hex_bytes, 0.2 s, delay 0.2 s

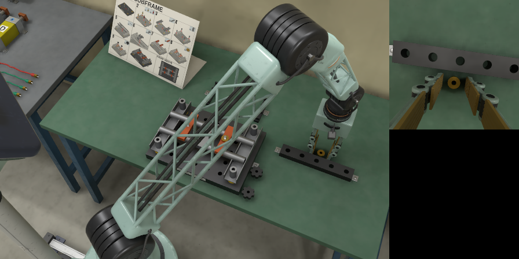R 422 1344 835, 0 100 0, -90 0 43, 52. Base. Camera 1368, -3 82 57, 100 4 0

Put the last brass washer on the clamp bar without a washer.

800800800800800800E87800800800
